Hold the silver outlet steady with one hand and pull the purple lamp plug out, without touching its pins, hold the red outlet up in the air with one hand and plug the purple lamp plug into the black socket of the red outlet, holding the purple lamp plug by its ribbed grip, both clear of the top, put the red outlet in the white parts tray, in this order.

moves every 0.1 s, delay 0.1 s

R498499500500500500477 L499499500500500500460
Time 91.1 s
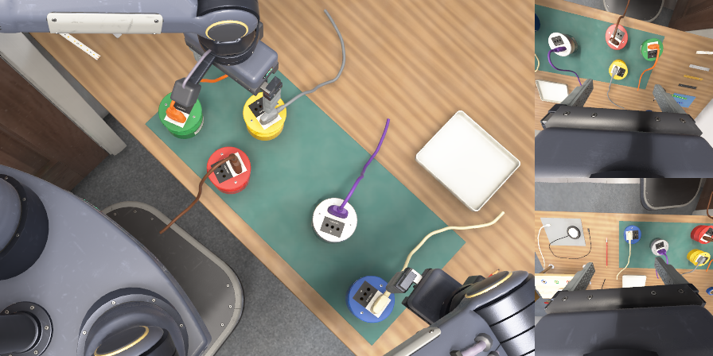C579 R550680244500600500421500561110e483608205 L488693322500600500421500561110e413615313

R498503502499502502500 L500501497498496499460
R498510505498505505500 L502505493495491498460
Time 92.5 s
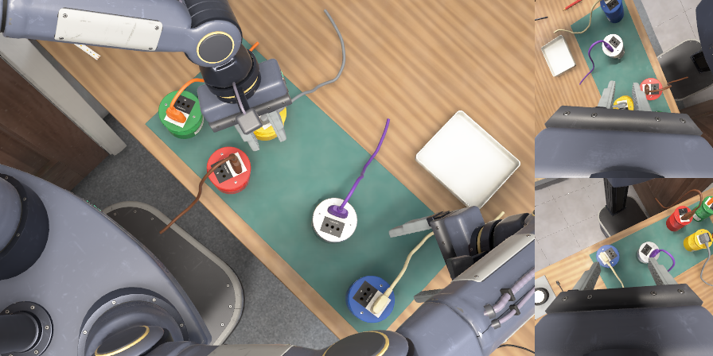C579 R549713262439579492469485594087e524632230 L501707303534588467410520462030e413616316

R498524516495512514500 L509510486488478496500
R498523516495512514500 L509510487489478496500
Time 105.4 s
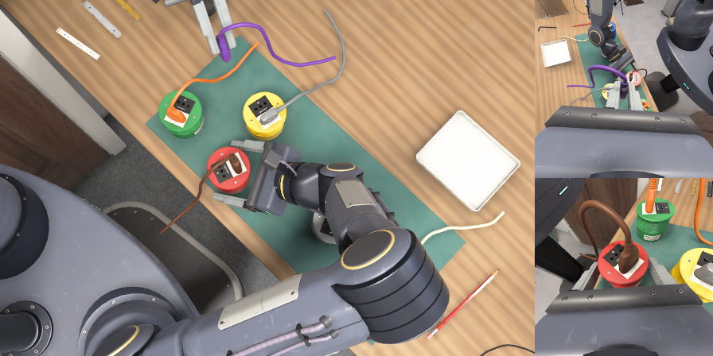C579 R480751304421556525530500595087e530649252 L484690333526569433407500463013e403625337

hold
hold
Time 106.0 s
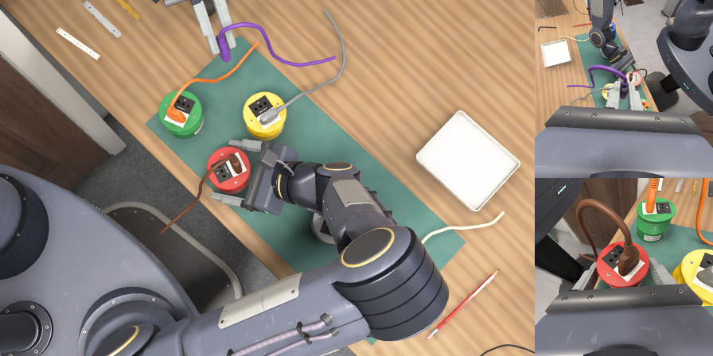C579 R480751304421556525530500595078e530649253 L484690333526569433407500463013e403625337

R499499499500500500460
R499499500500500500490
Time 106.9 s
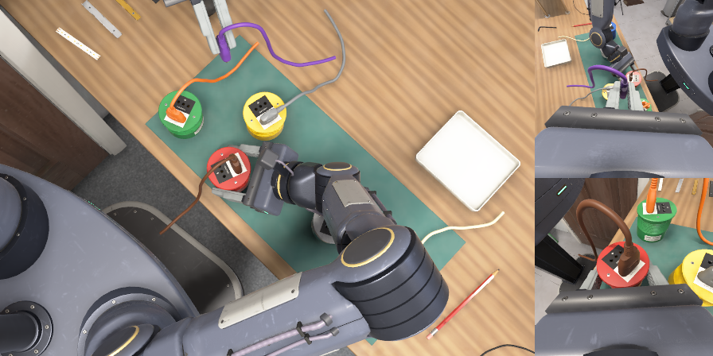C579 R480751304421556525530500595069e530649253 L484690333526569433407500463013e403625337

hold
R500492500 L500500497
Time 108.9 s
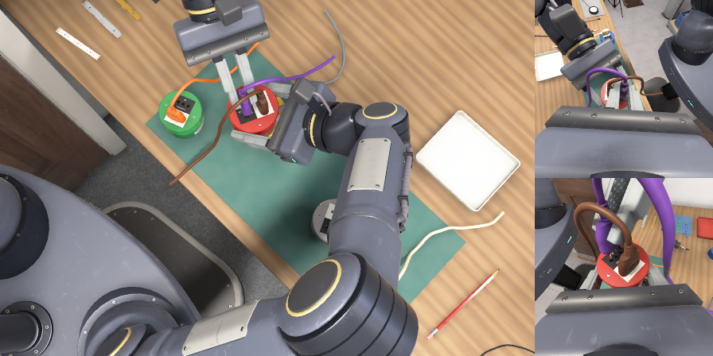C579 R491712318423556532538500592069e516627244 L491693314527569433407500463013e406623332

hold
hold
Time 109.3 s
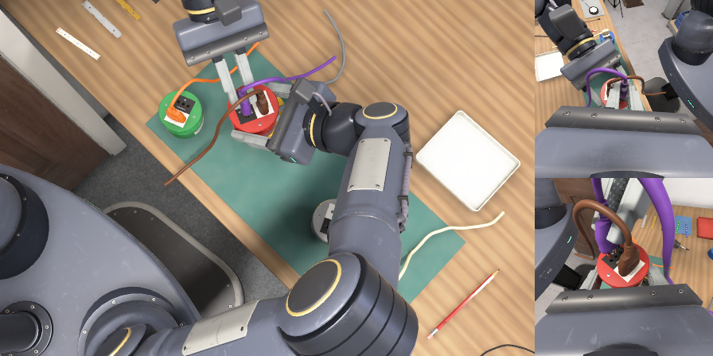C579 R491712318423556532538500592069e516627244 L491693314526569433407500463013e406623332

L500503499
L499504499
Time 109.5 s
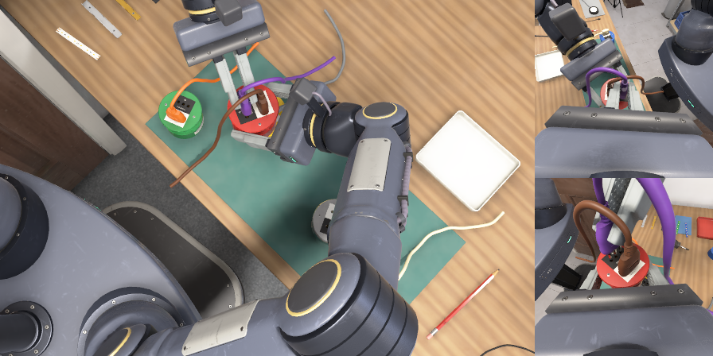C579 R491712318423556532538500592069e516627244 L492694314526569433407500463013e407623332

L499503499
L499504500
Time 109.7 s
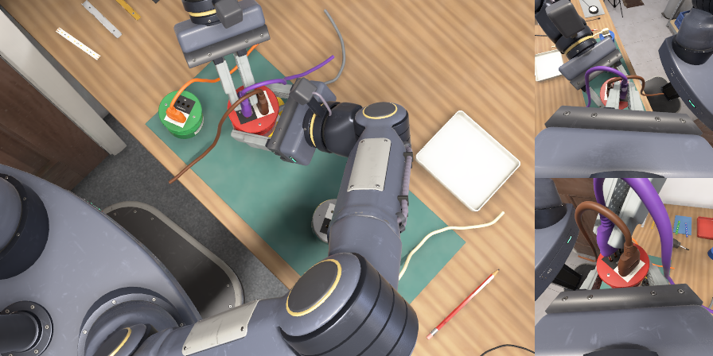C579 R491712318423556532538500592069e516627244 L492694314526569433407500463013e407623333

L499505500
L499506499
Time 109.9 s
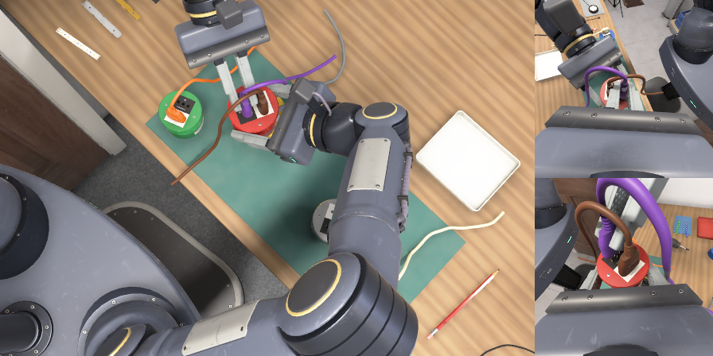C579 R491712318423556532538500592069e516627244 L492696314526569433407500463013e407624333

L499507499
hold
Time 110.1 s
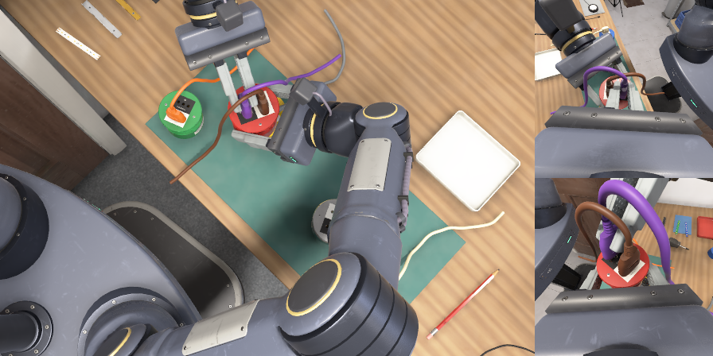C579 R491712318424556532538500592069e516627244 L492697314527569433407500463013e407624333

hold
hold
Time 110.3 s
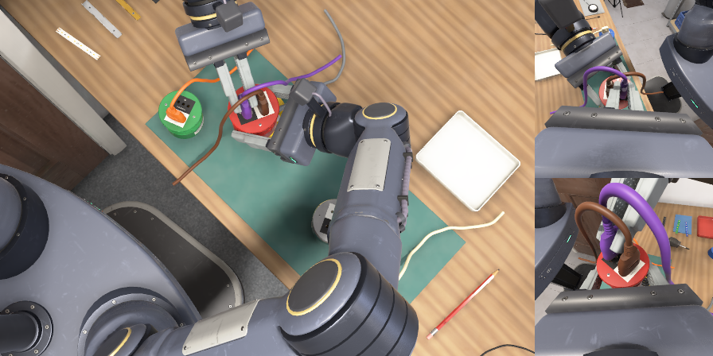C579 R491713318424556532538500592069e516627244 L492697314527569432407500463013e407624333

L500507499501500500500
L501511499
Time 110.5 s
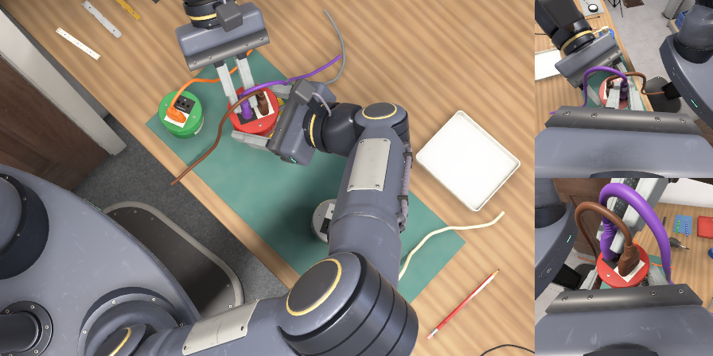C579 R491713318424556532538500592069e516627244 L492698314526569432407500463013e408624333

L502514498501500499500
L502514498501500498500
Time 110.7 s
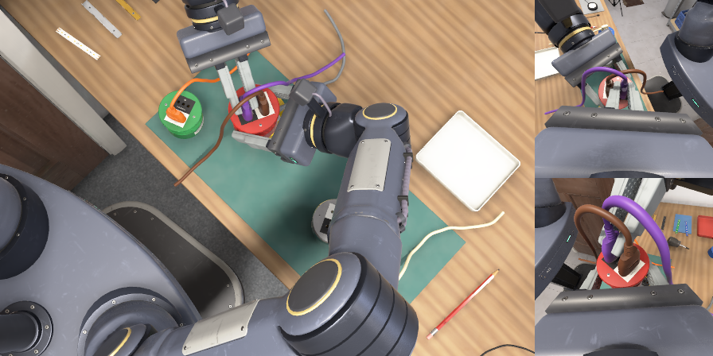C579 R492713318424557532539500592069e516627244 L492699314527569432407500463013e408625334

L502515498
L503517498502500499500
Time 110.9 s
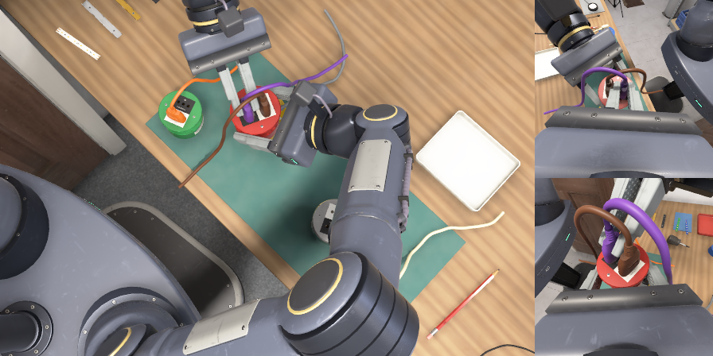C579 R492714317425557532539500592069e517628244 L492701314527568432407501464013e409626335

L503516498
L503514497
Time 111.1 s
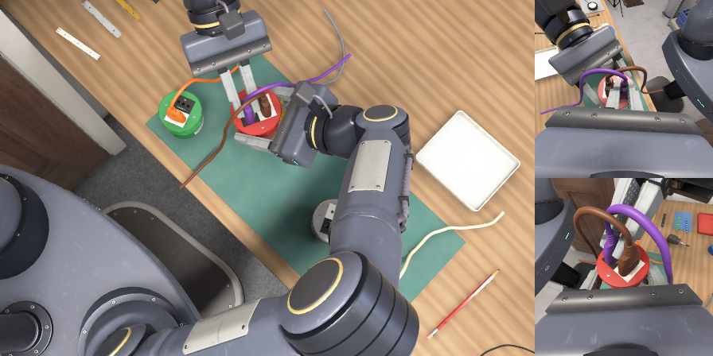C579 R492715317425558532539500592069e517628244 L493702314527568432407501464013e409626335

L502513498502499499500
L502511498
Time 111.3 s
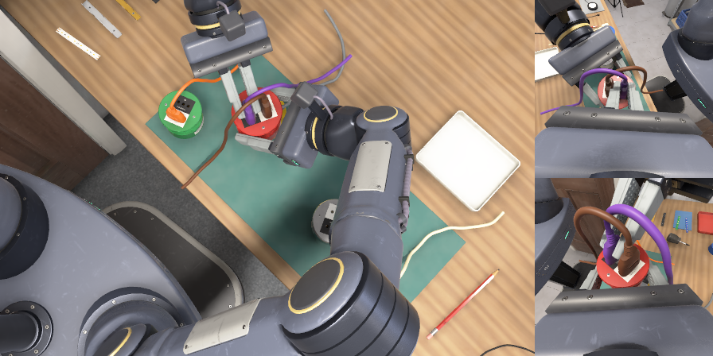C579 R492715317425558532539500592069e517628244 L493702314527568432407502464013e409626335

R493488502 L500505499502499500500
L499499500502499501500
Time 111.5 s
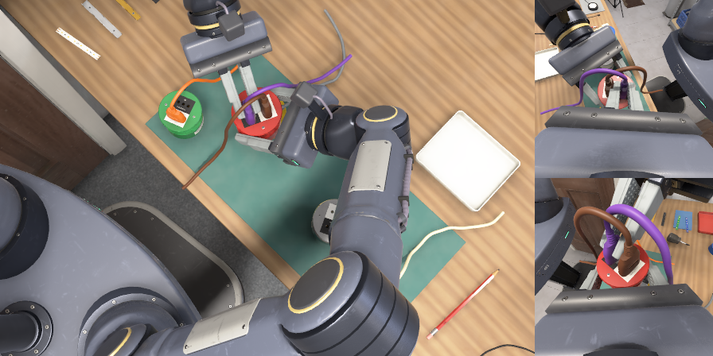C579 R492714317425557532539500592069e517628244 L492702314527568432407501464013e409626335

L498494500501500501500
L497491500500500501500
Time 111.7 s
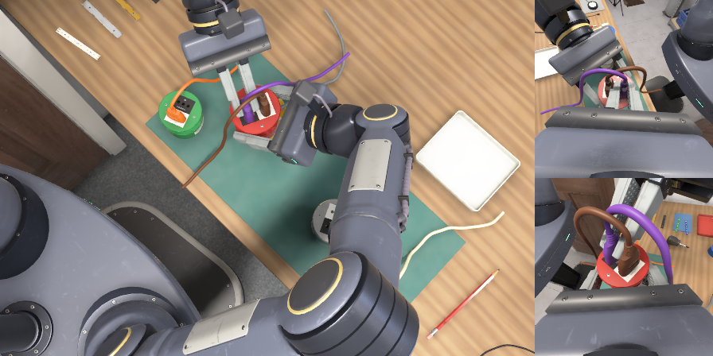C579 R491713318424556532539500592069e516627244 L492700314526569433407500464013e408625334

L498493499
L499496499
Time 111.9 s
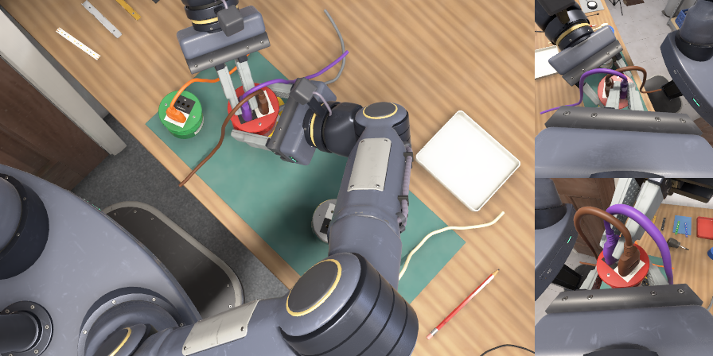C579 R491712318423556532538500592069e516627244 L491699314526569433407500463013e408625334

hold
hold
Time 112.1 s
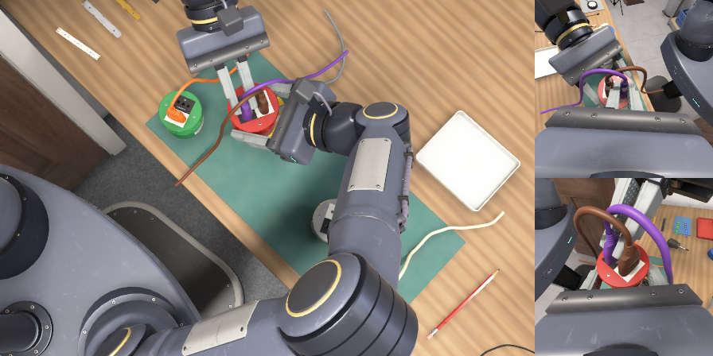C579 R491712318423555532538500592069e516627243 L492699314526569433407500463013e408624334

hold
L499497499500500500510
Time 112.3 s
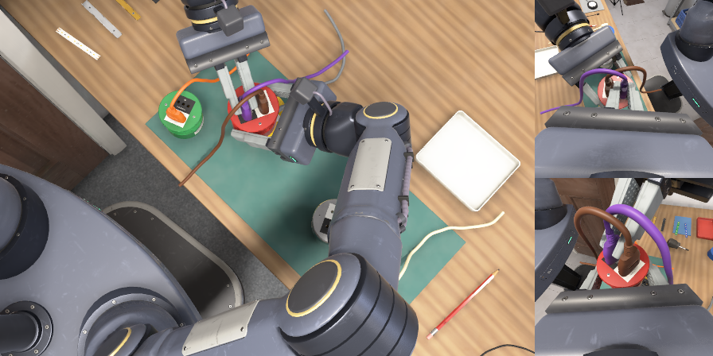C579 R491712318423555532538500592069e516627243 L492699314526569433407500463013e408624334

L499497499500500500504
hold
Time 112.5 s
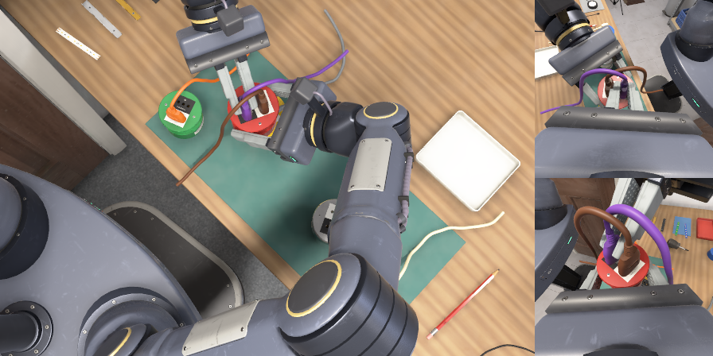C579 R491712318423555532538500592069e516627243 L492699314526570433407500463017e408624333

hold
L500499500500500499500
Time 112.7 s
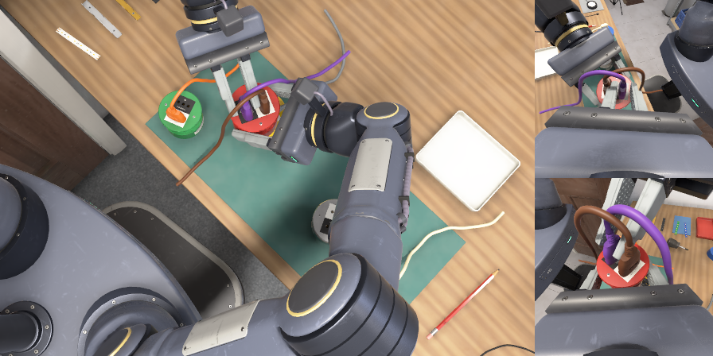C579 R491712318423556532538500592069e516627244 L491699314526570433407499463022e408624333

hold
hold
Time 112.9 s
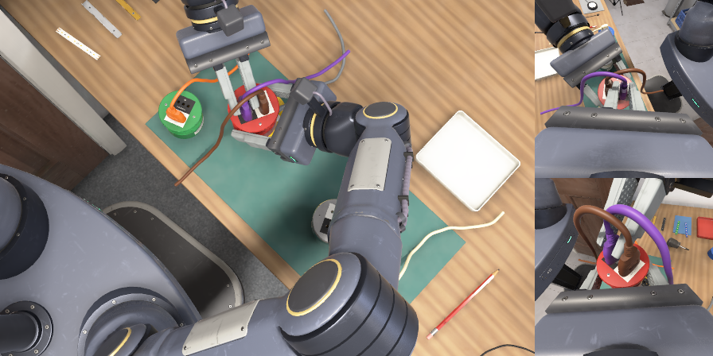C579 R491712318423556532538500592069e516627244 L492698314526569433407500463017e408624333

hold
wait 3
L498497503
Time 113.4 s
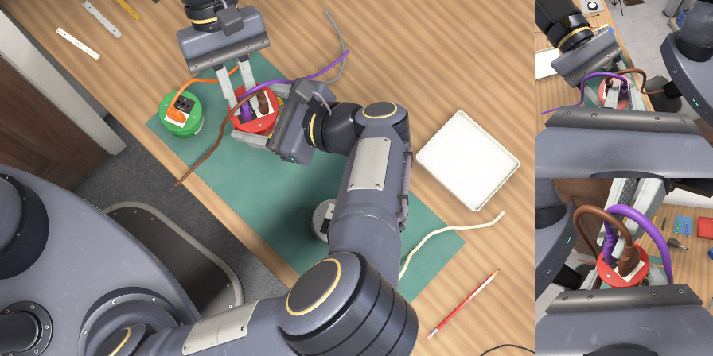C579 R491712318423556532538500592069e516627244 L492699314526569433407500463017e408624333

L496492507
L493482516
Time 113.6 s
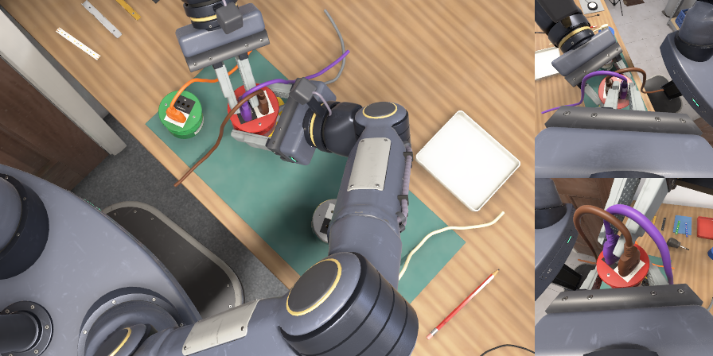C579 R491712318423556532538500592069e516627244 L491697316526569433407500463017e407624333

L488471527
L482467534
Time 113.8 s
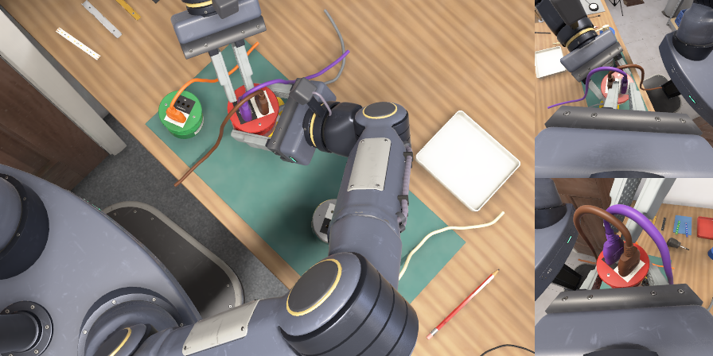C579 R491712318423556532538500592069e516627244 L489691322527569433407500463017e405623334

L478470535
R504499500500502500500 L473476536
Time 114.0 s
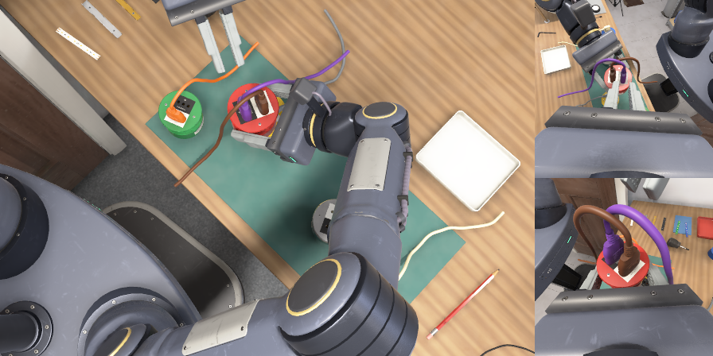C579 R491712318423556532538500592069e516627244 L484684330527569433407500463017e401622334

R512499501500506500500 L467483535
R523499503500512500500 L473490526
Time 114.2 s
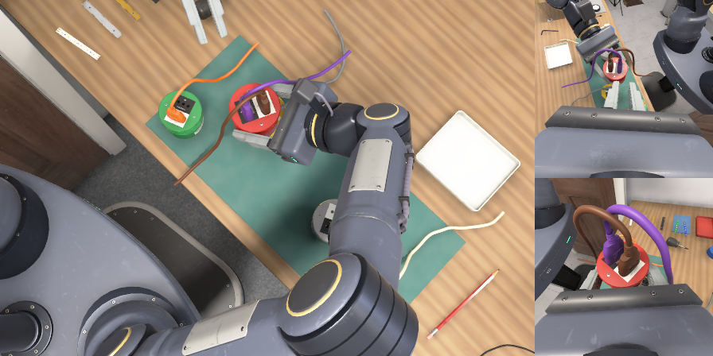C579 R493712318425556535542500591069e517627243 L477680338527569433407500463017e397622335

R534499505500517500500 L488496510
R544499506500521500500
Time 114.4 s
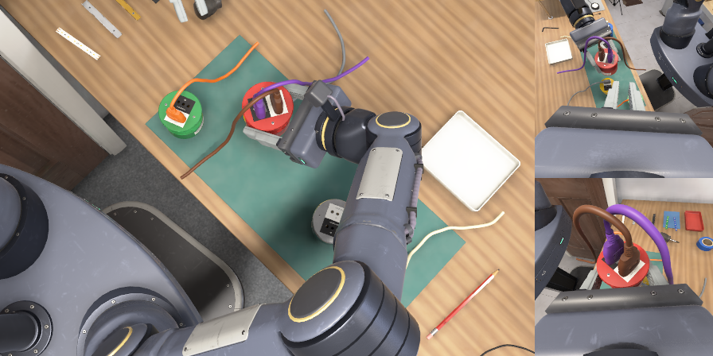C579 R500712319430556544553500585069e517627240 L474680341527569433407500463017e396622336

R551499506501523500500
R553499506501524499500
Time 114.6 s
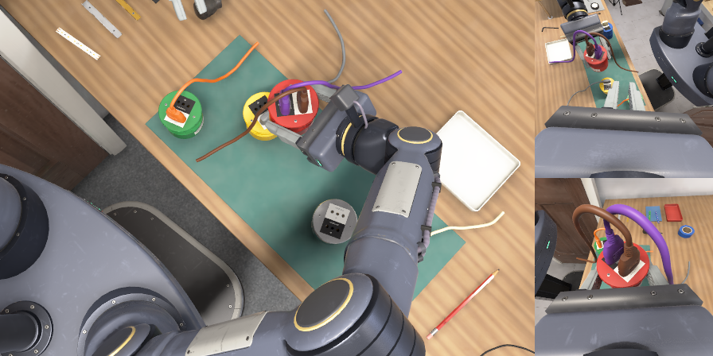C579 R512712321438556556567500574069e518627238 L474680341526569433407500463017e396622336

R552499506500524499500
R554500506500525499500
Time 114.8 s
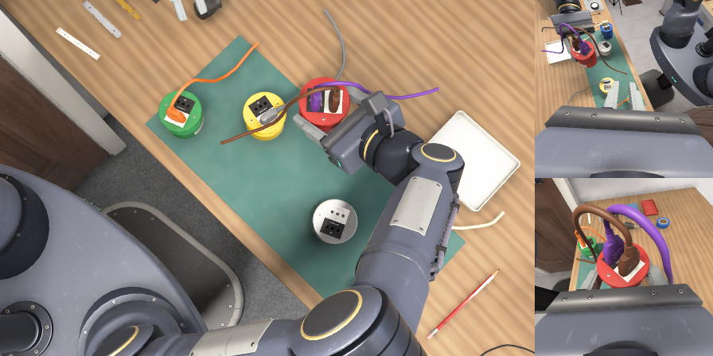C579 R523712322450556566579500561069e519627236 L475680340526569433407500463017e396622336

R555502504500524500500
R552506502500521500500
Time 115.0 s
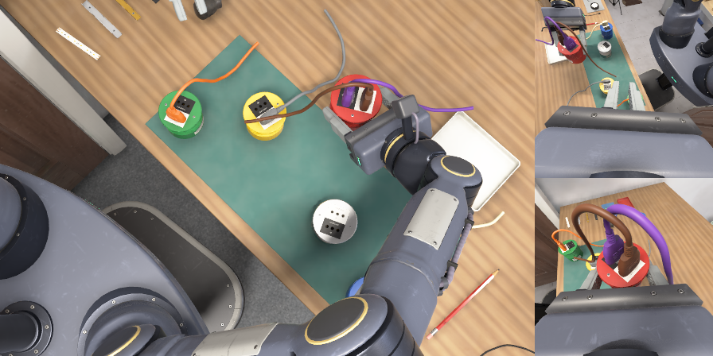C579 R536713324463556574589500545069e520628235 L475680340526569433407500463017e396622336

R551509501501519499500
R548514499501515499500
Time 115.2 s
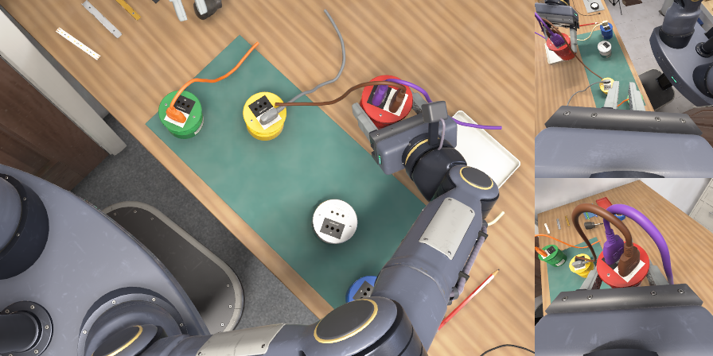C579 R548715324474556579595499532069e522631234 L475680340526569433407500463017e396622336

R545521497500510500500 L498499499
R540527495500505500500
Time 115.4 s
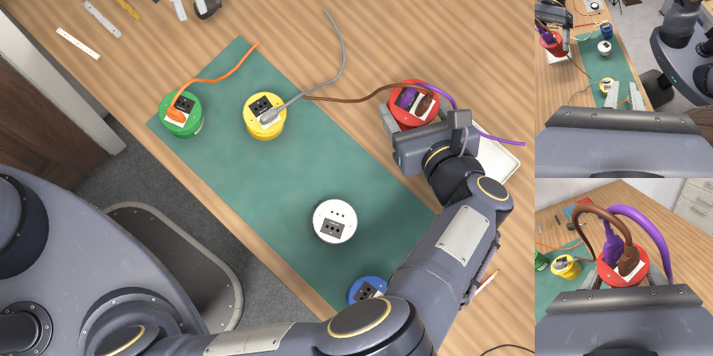C579 R558720323480556581597500524069e526636236 L474680340526569433407500463017e396622336

R536530492
R535532490500501499500
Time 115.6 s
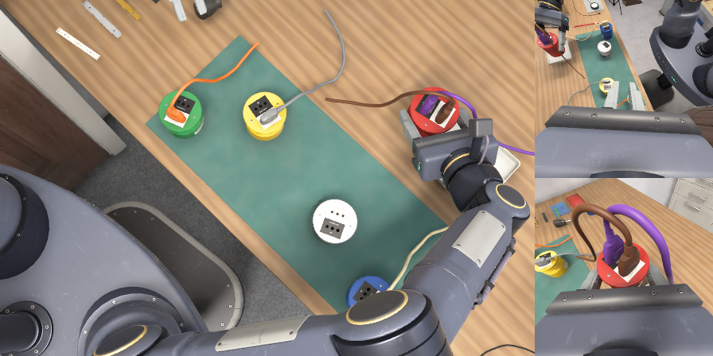C579 R566727322481556581597500523069e531642237 L474680340526569433407500463017e396622336

R535532489
R532529488
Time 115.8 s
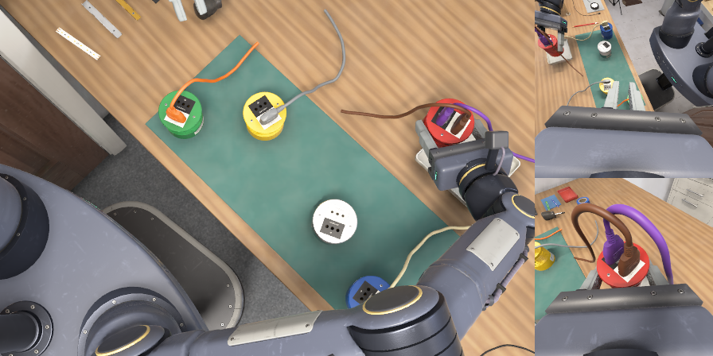C579 R574734320482556581597499522069e535650238 L474680340526569433407500463017e396622335

R528525487
R520518489
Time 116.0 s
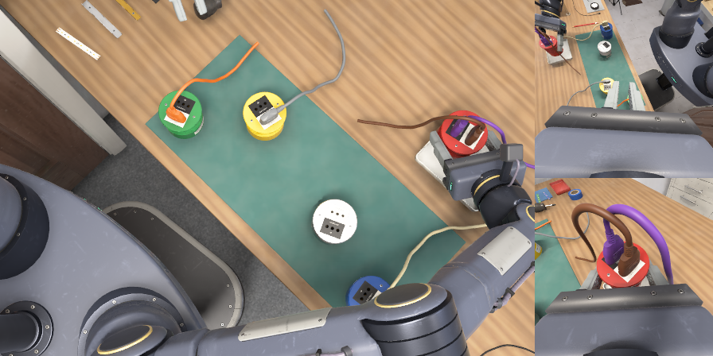C579 R581740317482556581597499522069e538658239 L475680340526569433407500463017e396622335

R513512492
R507506496
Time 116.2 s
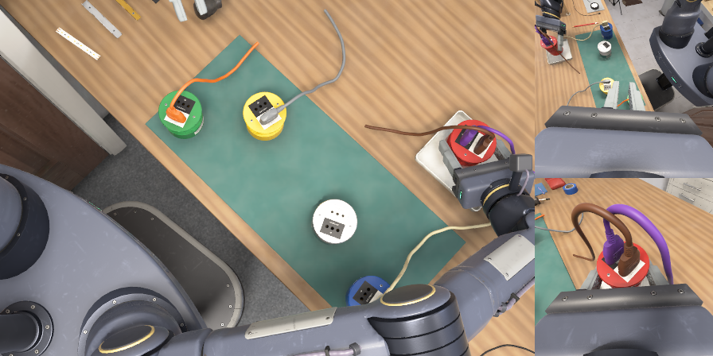C579 R585743315482556581597499522069e540662239 L475680340526569433407500463017e396622335

hold
hold
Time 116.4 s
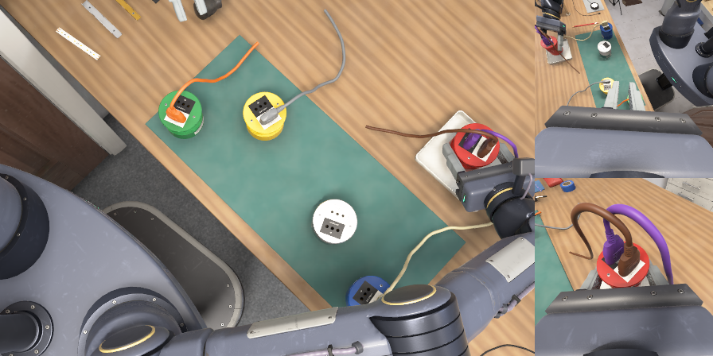C579 R585744315482556581598499522069e540663239 L474680340526569433407500463017e396622335

hold
hold
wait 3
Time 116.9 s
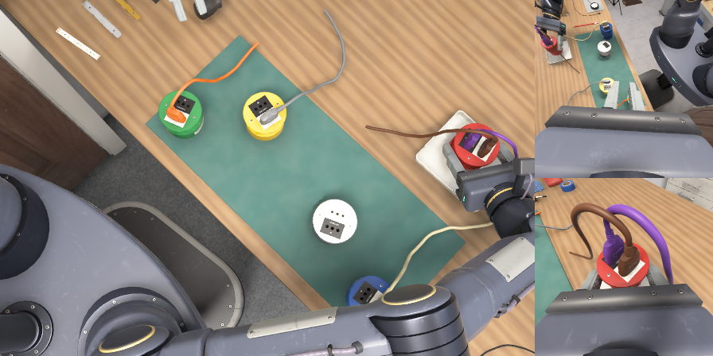C579 R585744315482556581598499522069e540663239 L474680340526569433407500463017e396622335

R501505499
R504512498
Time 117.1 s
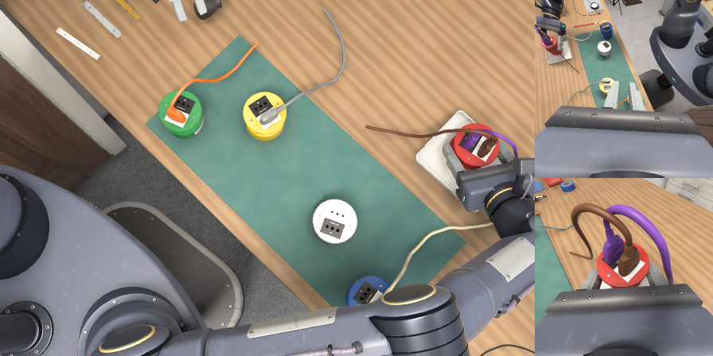C579 R586745315482556581598499522069e540664239 L474679340526569433407500463017e396622335

R505513497
R504510497
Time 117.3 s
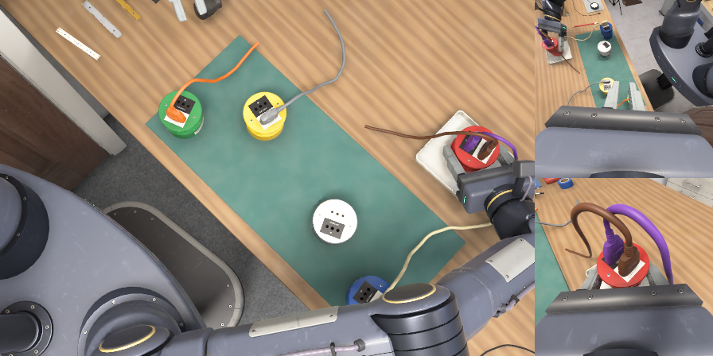C579 R587749314482556581597499522069e541668239 L475680340526569433407500463017e396622335

R502508497
R501506498500501501500
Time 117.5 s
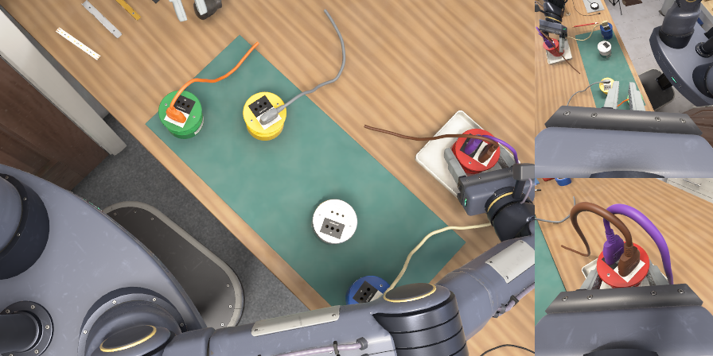C579 R588751314482556581598499522069e542670239 L475680340526569433407500463017e396622335

R500503499
hold
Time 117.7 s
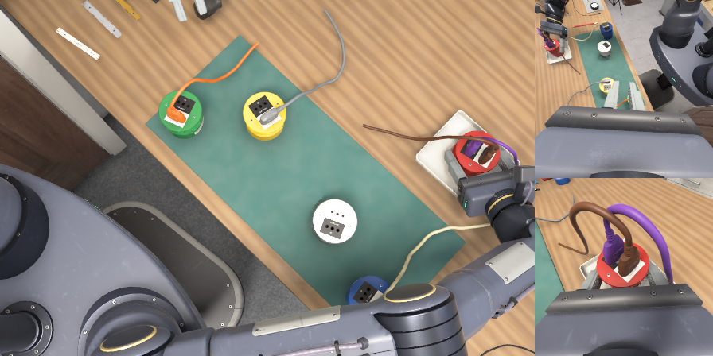C579 R588751314482556581598500522069e542671239 L474679340526569433407500463017e396622335

hold
R499500499500500500514
R499498499
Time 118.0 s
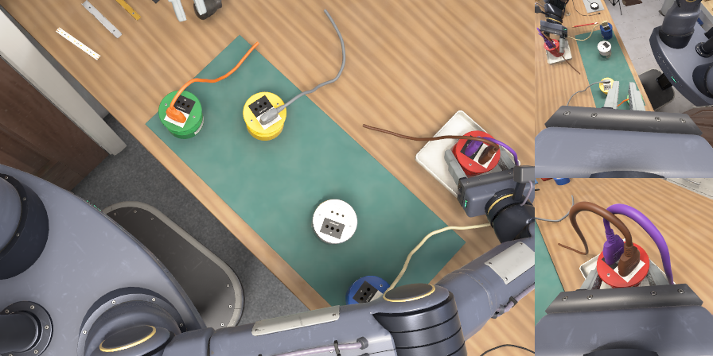C579 R588751314482556581598500521069e542671239 L474680340526569433407500463017e396622336

hold
R499498500
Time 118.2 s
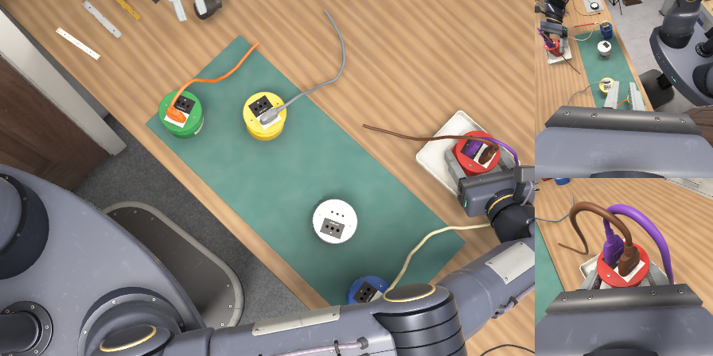C579 R588751313482556581598500521083e542671239 L475680340526569433407500463017e396622336

hold
R499498499
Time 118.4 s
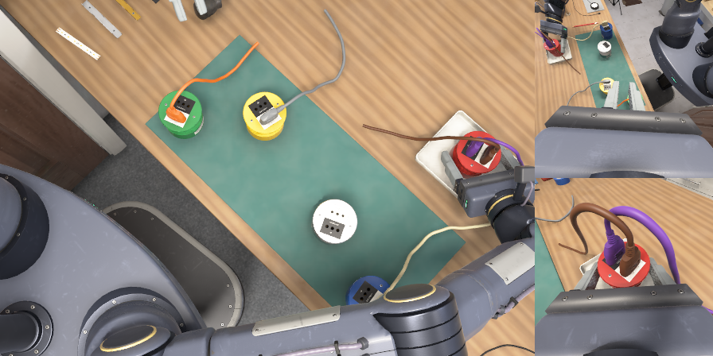C579 R588751313482556581598500521083e542671239 L474680340526569433407500463017e396622336

R500496495
R501492490
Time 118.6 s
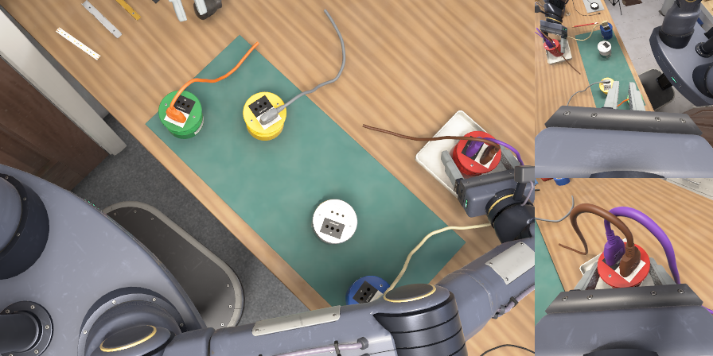C579 R588751313482556581598500521083e542670239 L474680340526569433407500463017e396622335

R502486482
R504480473
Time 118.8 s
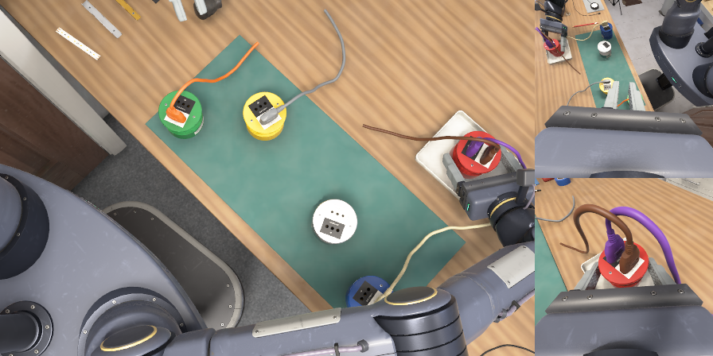C579 R589749311482556581598500521083e542668237 L474680340526569433407500463017e396622335

R507474465
R508469461
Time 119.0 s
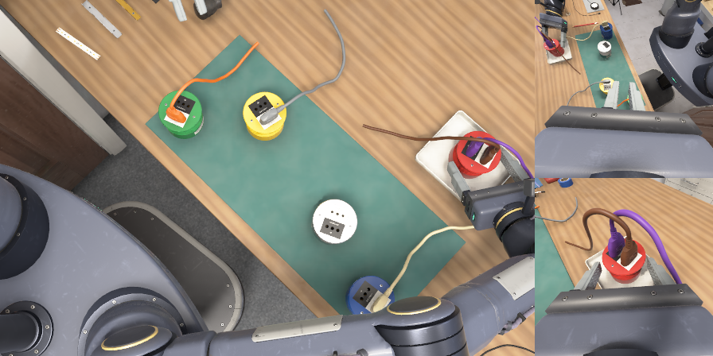C579 R590744304482556581598500521083e541663232 L474680340526569433407500463017e396622335

R507463464
R505459469
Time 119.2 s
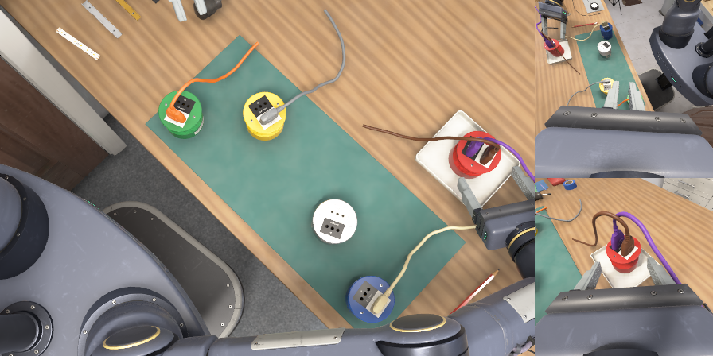C579 R592737295482556581598500521083e540658228 L474679340526569433407500463017e396622336

R504462477
R502470485
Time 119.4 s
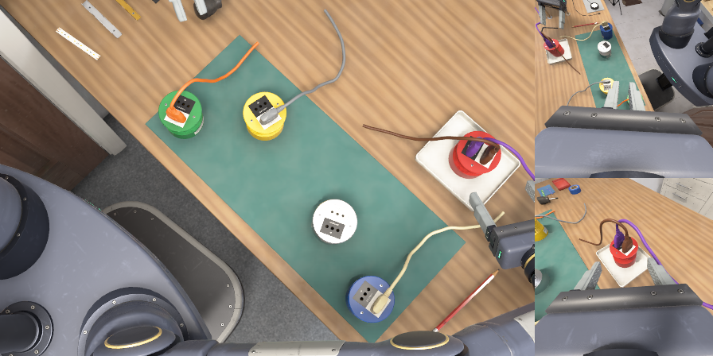C579 R594728289483556581598500521083e538653225 L474679340526569433407500463017e396622336

R500483493
R499494498
